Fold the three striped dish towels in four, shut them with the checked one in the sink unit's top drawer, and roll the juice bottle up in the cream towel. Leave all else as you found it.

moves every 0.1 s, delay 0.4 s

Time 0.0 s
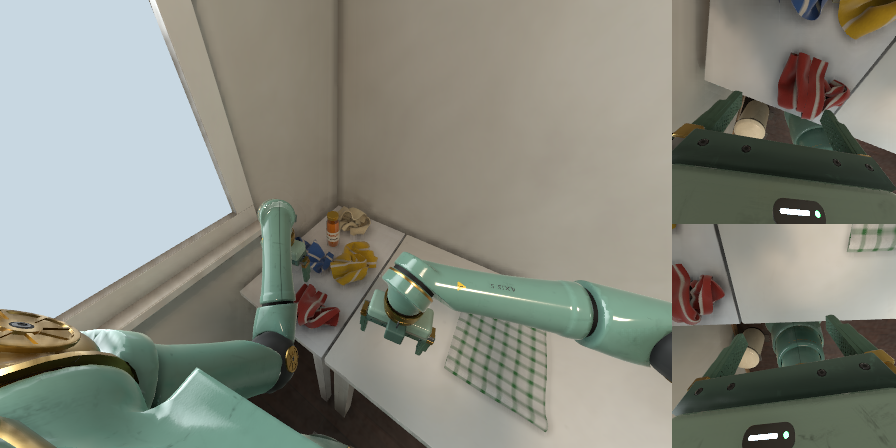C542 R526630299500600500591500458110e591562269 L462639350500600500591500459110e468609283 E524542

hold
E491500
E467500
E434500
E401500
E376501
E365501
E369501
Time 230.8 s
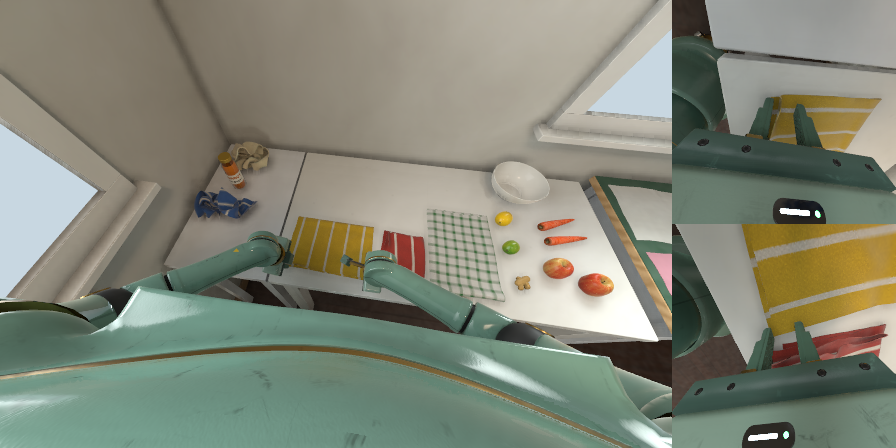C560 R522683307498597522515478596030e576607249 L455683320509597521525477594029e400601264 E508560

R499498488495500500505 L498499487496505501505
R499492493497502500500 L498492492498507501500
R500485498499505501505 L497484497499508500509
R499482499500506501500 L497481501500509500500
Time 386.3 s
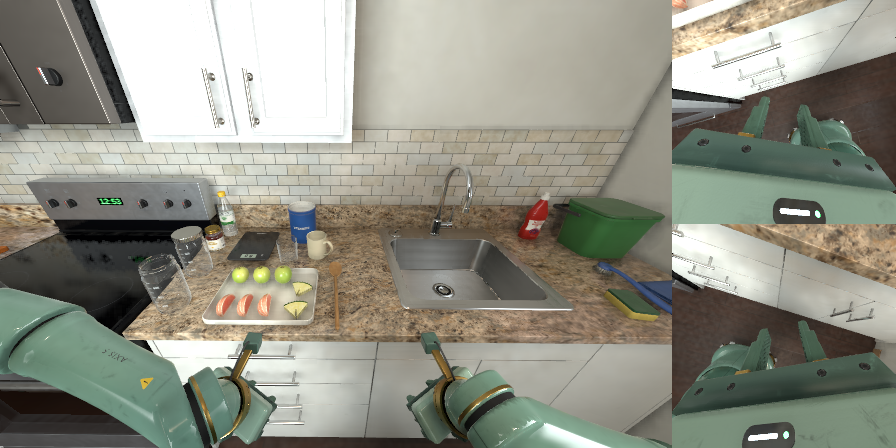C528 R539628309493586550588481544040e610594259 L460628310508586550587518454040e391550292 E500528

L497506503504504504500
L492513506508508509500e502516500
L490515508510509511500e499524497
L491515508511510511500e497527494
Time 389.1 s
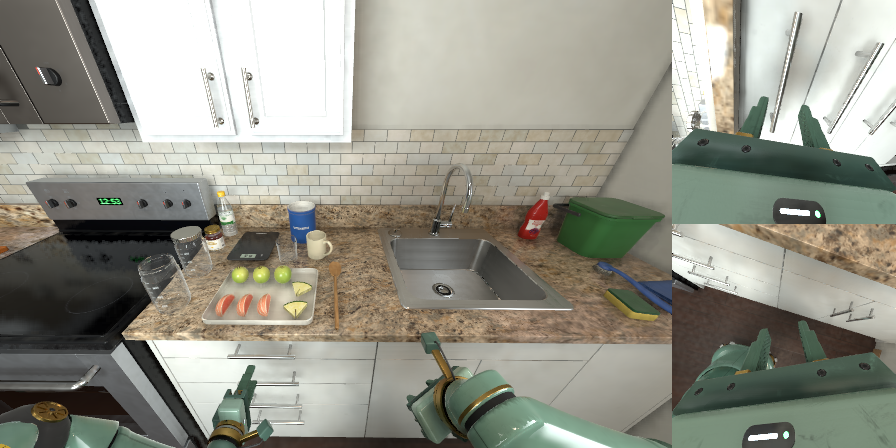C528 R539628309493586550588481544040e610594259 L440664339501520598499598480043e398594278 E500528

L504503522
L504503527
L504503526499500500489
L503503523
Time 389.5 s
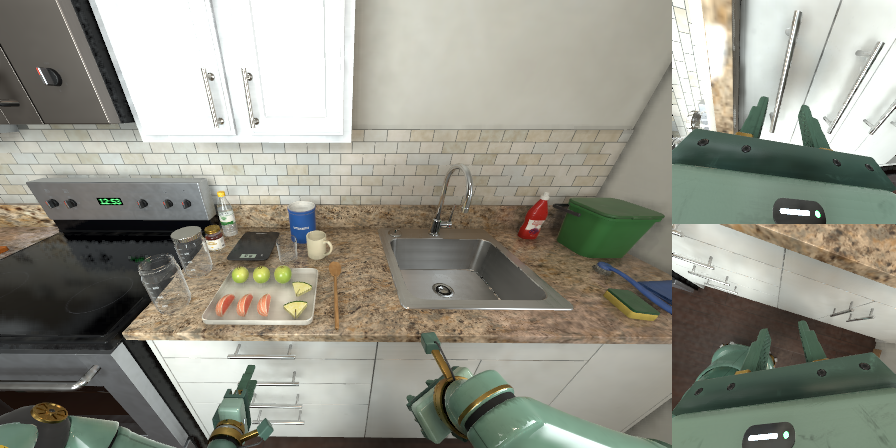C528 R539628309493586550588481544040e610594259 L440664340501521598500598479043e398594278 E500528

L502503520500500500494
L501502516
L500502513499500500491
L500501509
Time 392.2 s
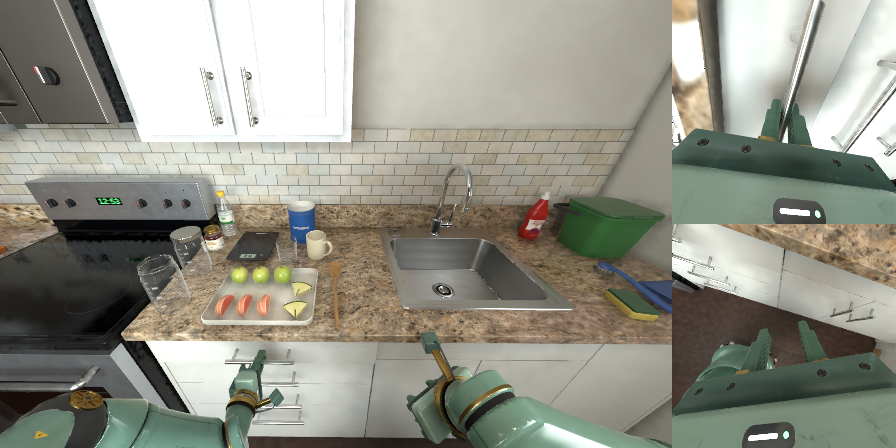C528 R539628308493586550588481544040e610594258 L442667354501521598500598479012e406595282 E500528

L501501472e491504489
L501501470e492505489
L501501469e492505488
L501501472e493505489
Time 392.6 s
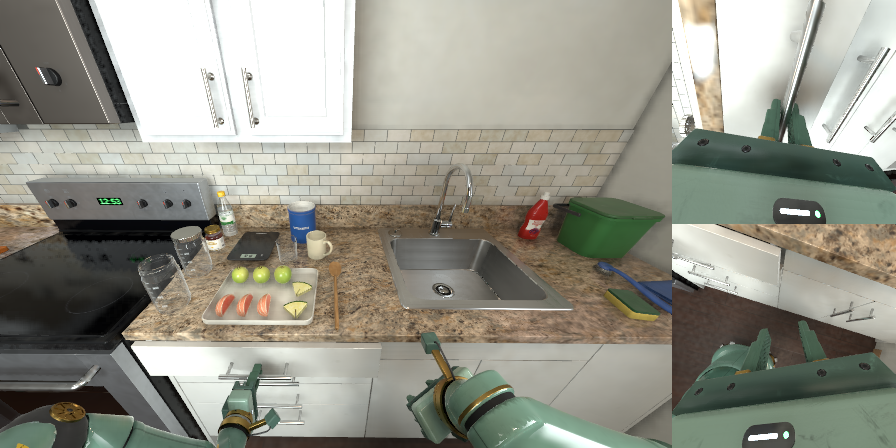C528 R539628308493586550588481544040e610594258 L442667343501521598500598479012e402596279 E500528

L501500481
hold
hold
hold
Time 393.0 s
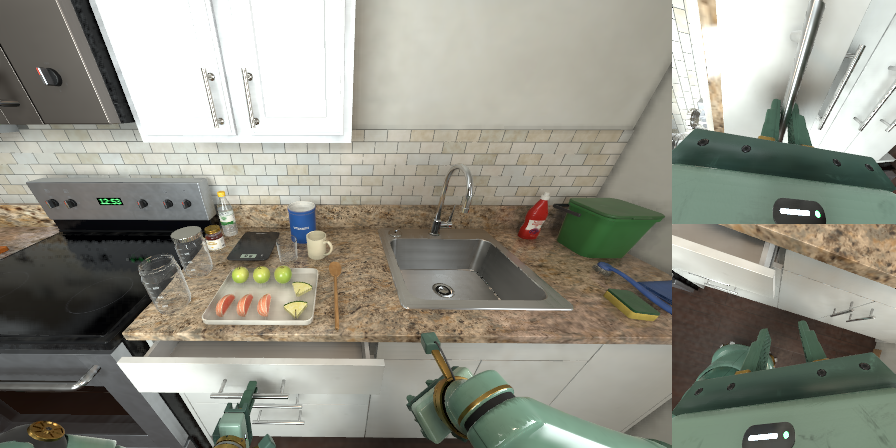C528 R539628309493586550588481544040e610594258 L442667332501521598500598479012e399598275 E500528

hold
B499500500
B497500500
B496500500
B495500500
B493500500
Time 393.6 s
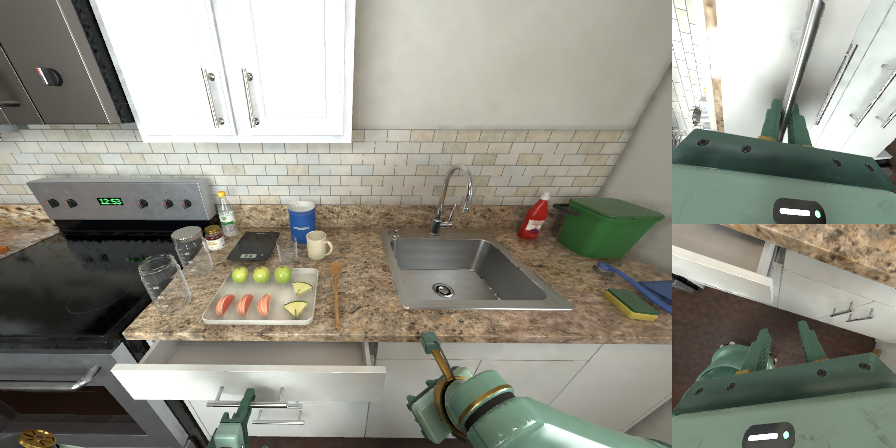C528 R539628309493586550588481544040e610594259 L442667329501521598500598479012e397598273 E500528

B492500500
B491500500
B490500500
B490500500
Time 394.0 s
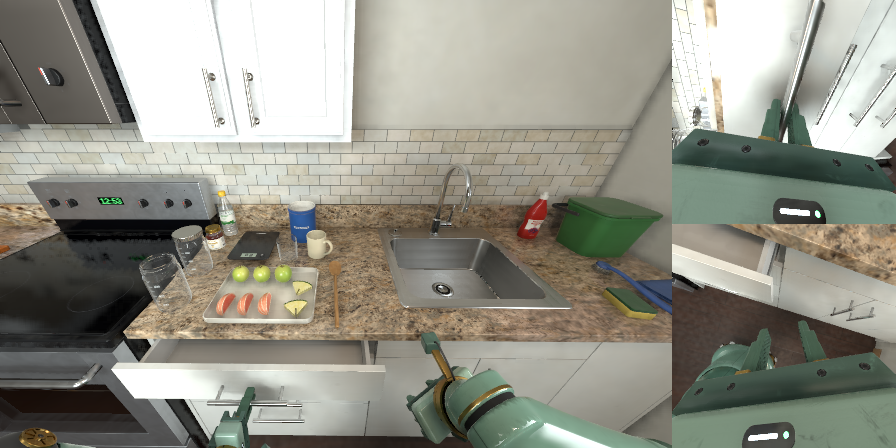C528 R539628309493586550588481544040e610594258 L442667330501521598500598479012e397598273 E500528

B490500500
B489500500
B489500500
B490500500
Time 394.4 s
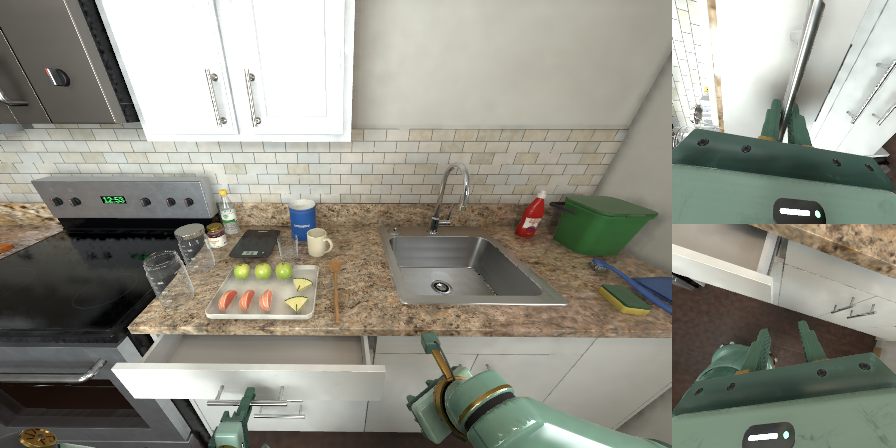C528 R539628308493586550588481544040e610594258 L442667329501521598500598479012e397598273 E500528

B491500500
B491500500
B491500500
B493500500
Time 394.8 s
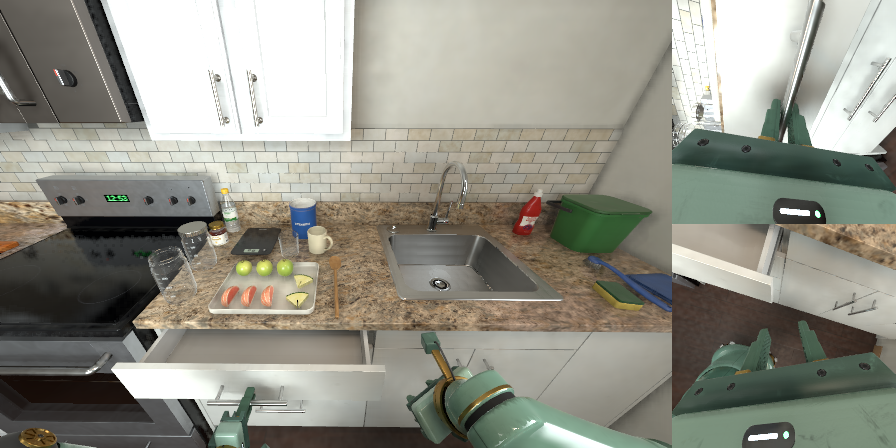C528 R539628309493586550588481544040e610594258 L442667330501521598500598479012e397598273 E500528

B494500500
B495500500
B496500500
hold
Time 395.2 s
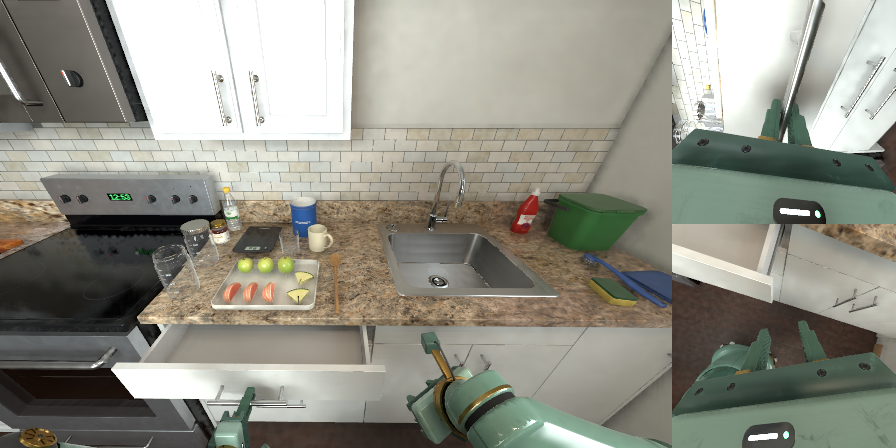C528 R539628309493586550588481544040e610594258 L441667330501521598500598479012e397598273 E500528

hold
B499500500
L502500497500500500500 B498500500
B496500500
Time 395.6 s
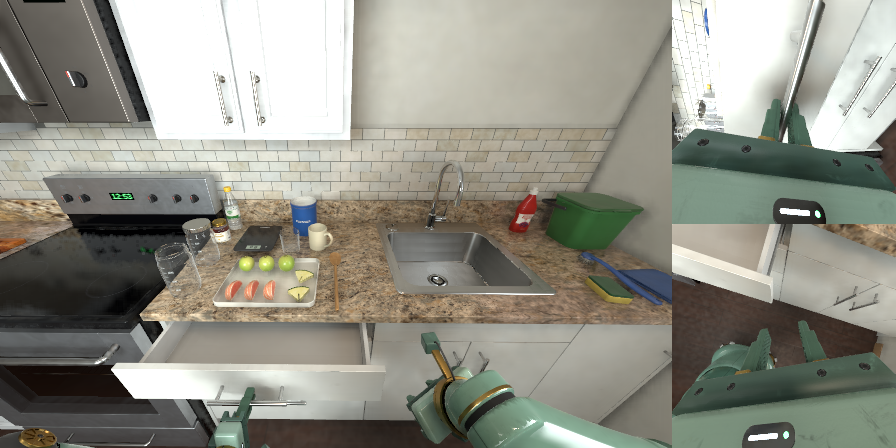C528 R539628309493586550588481544040e610594259 L441667329501521598500598479012e397598273 E500528

B495500500
B494500500
B493500500
B492500500
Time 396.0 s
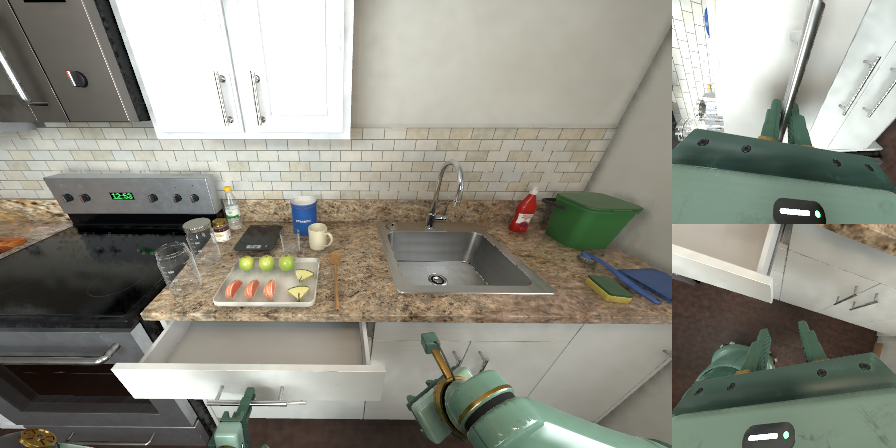C528 R539628308493586550588481544040e610594258 L442667329501521598500598479012e397598272 E500528

B491500500
B490500500
B489500500
B489500500
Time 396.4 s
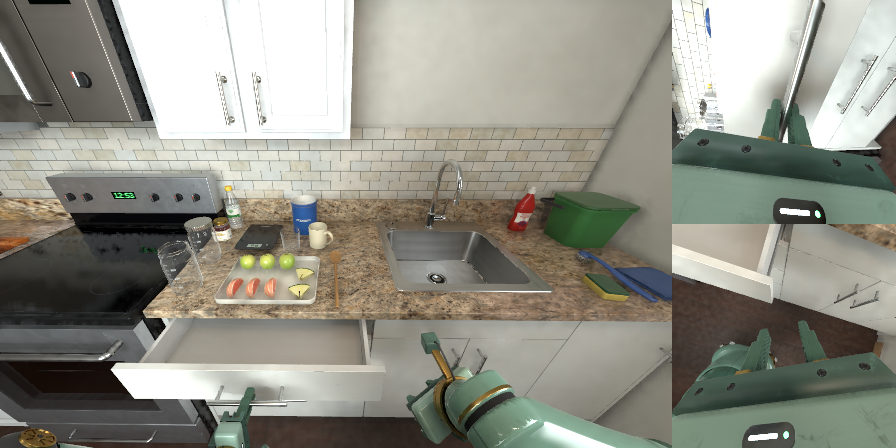C528 R539628309493586550588481544040e610594258 L442667329501521598500598479012e397598273 E500528

B490500500
L502500497 B490500500
B490500500
B490500500
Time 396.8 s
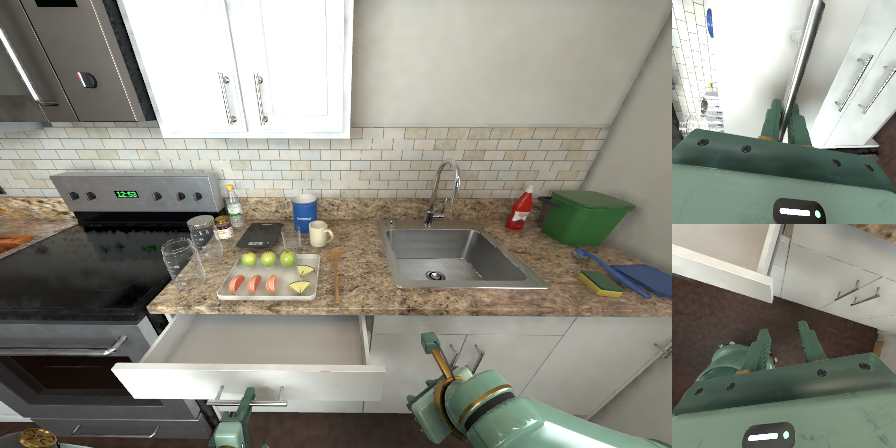C528 R539628309493586550588481544040e610594258 L442667329501521598500598479012e397598273 E500528

B491500500
B492500500
B493500500
B495500499
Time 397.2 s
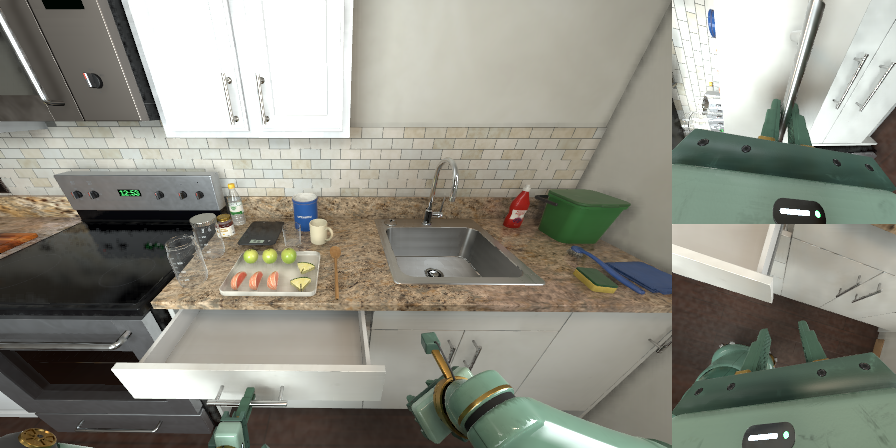C528 R539628308493586550588481544040e610594258 L442667329501521598500598479012e397598273 E500528

B496500499
hold
B499500500
B499500500
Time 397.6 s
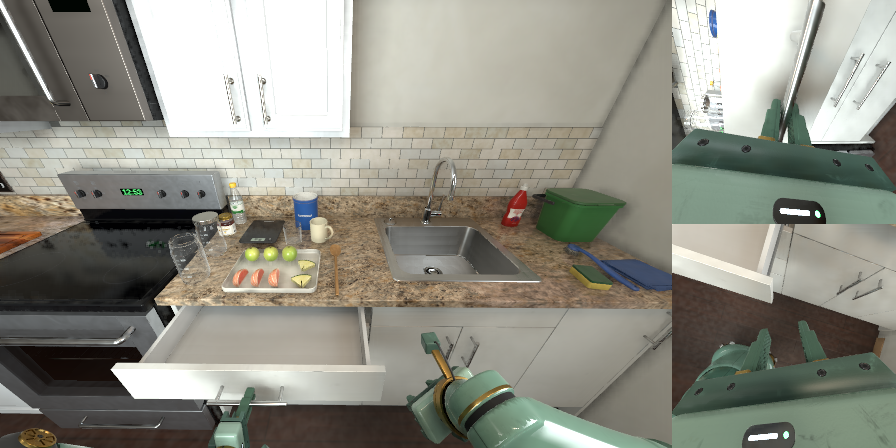C528 R539628309493586550588481544040e610594259 L442667329501521598500598479012e397598273 E500528

B498500500
B497500500
B496500500
B494500500
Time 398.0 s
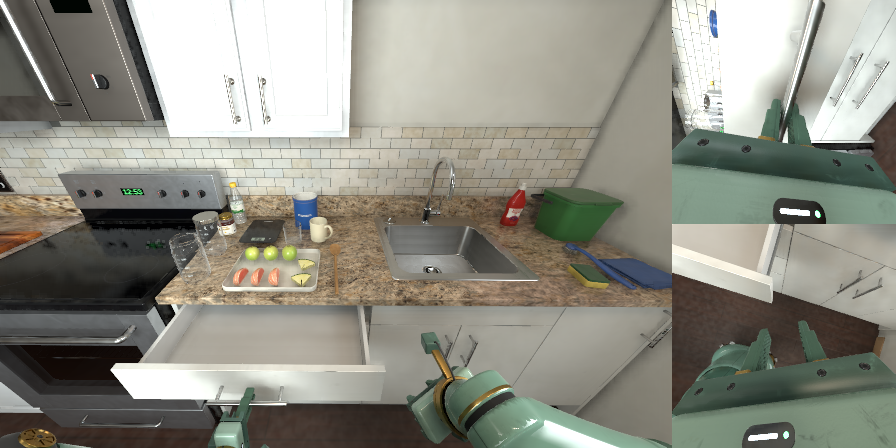C528 R539628309493586550588481544040e610594259 L441667329501521598500598479012e397598273 E500528

B493500500
B492500500
B491500500
B491500500
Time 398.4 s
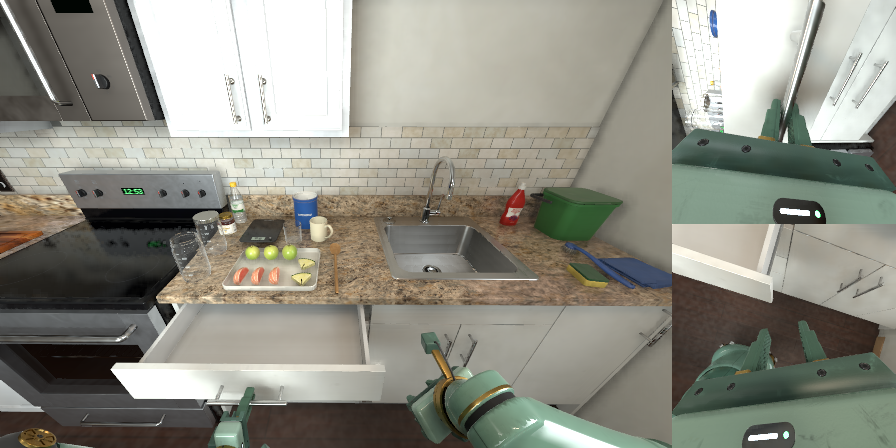C528 R539628309493586550588481544040e610594258 L441667330501521598500598479012e397598272 E500528

B490500500
B490500500
B489500500
B489500500
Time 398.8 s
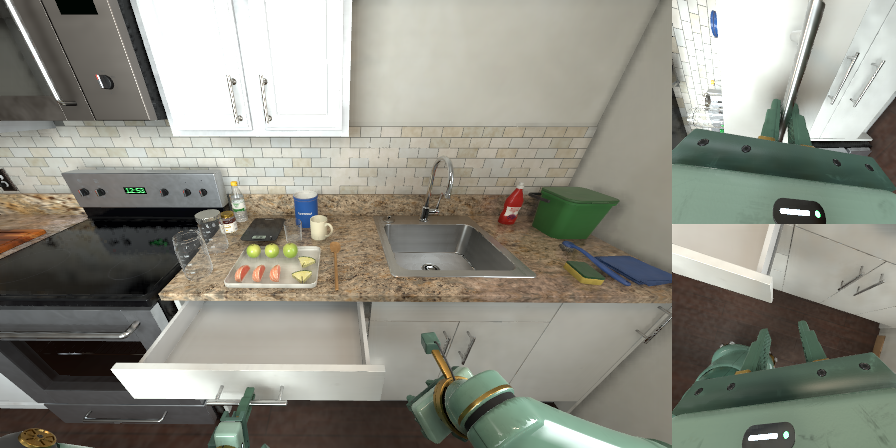C528 R539628309493586550588481544040e610594258 L441667329501521598500598479012e397598273 E500528

B490500500
B491500500
B491500500
B492500500
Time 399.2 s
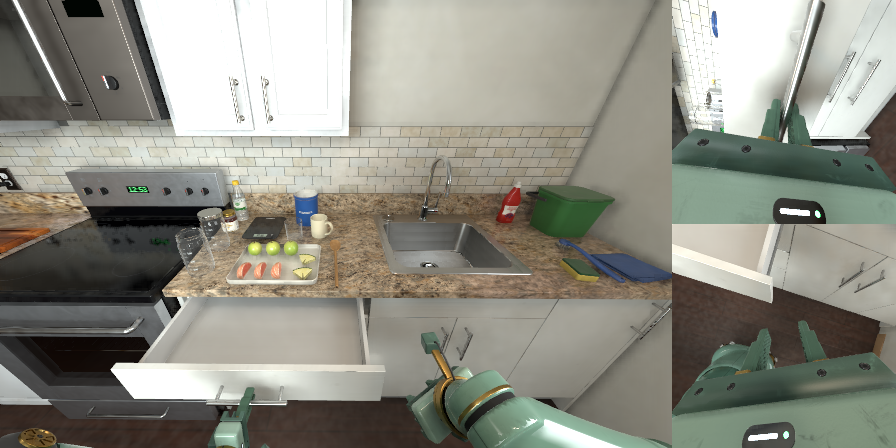C528 R539628309493586550588481544040e610594258 L441667329501521598500598479012e397598273 E500528

B493500500
B494500500
B495500500
B496500500
